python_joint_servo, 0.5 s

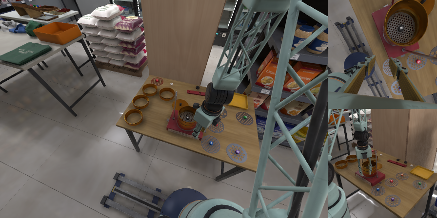R joints -19 34 145 6 0 -47, 459 149 167, 1 0 -100, 87 -50 1, 56. Torso joints 166. Base. Camera 51 235 854, 58 21 -79, 34 -94 0
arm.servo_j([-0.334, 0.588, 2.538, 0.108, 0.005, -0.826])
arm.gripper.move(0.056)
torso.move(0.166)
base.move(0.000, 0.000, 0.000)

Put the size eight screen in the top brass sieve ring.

arm.servo_j([-0.124, 0.750, 2.529, 0.007, -0.138, -0.933])
arm.gripper.move(0.040)
